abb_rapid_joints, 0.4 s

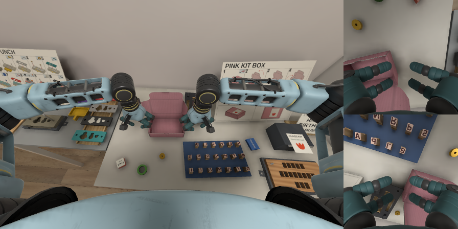R joints 87 42 -95 121 84 -85 -29, 377 -104 102, 0 0 -100, -32 95 0, 29, tips 19 -22 109, 19 22 109, -19 23 109, -19 -22 109. L joints 87 49 -96 121 84 -84 -32, 390 144 96, 0 -1 -100, 25 97 -1, 30, tips 19 23 109, 19 -23 109, -19 -22 109, -19 22 109. Torso joints 679. Base. Head 0 56. Camera 125 0 567, 56 0 -83, 0 -100 0
T_ROB_R: MoveAbsJ [86.8,41.7,-95.0,121.5,83.8,-84.9,-28.7], vmax, fine, tool0;
T_ROB_R: g_MoveTo 28.6;
T_ROB_R: Set_thumb [18.6,-22.3,109.3];
T_ROB_R: Set_index [18.6,22.5,109.1];
T_ROB_R: Set_middle [-18.6,22.9,108.6];
T_ROB_R: Set_ring [-18.6,-22.0,108.8];
T_ROB_L: MoveAbsJ [86.7,49.3,-96.0,121.3,83.7,-83.5,-31.9], vmax, fine, tool0;
T_ROB_L: g_MoveTo 29.6;
T_ROB_L: Set_thumb [18.6,22.6,108.9];
T_ROB_L: Set_index [18.6,-23.1,108.9];
T_ROB_L: Set_middle [-18.6,-22.3,108.6];
T_ROB_L: Set_ring [-18.6,22.1,108.6];
Set_torso [679.2];
Set_base [0.0,0.0,0.0];
Set_head [-0.1,55.9];

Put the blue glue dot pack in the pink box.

T_ROB_R: MoveAbsJ [86.8,41.7,-95.0,121.2,84.3,-85.2,-29.8], vmax, fine, tool0;
T_ROB_R: g_MoveTo 28.1;
T_ROB_R: Set_thumb [18.5,-22.3,109.4];
T_ROB_R: Set_index [18.6,22.2,109.3];
T_ROB_R: Set_middle [-18.6,23.3,108.9];
T_ROB_R: Set_ring [-18.6,-22.3,108.5];
T_ROB_L: MoveAbsJ [87.5,52.7,-95.6,124.8,84.3,-84.4,-38.0], vmax, fine, tool0;
T_ROB_L: g_MoveTo 29.9;
T_ROB_L: Set_thumb [18.6,22.5,108.9];
T_ROB_L: Set_index [18.6,-23.1,109.0];
T_ROB_L: Set_middle [-18.6,-23.1,108.6];
T_ROB_L: Set_ring [-18.6,22.3,108.6];
Set_head [-0.1,55.8];
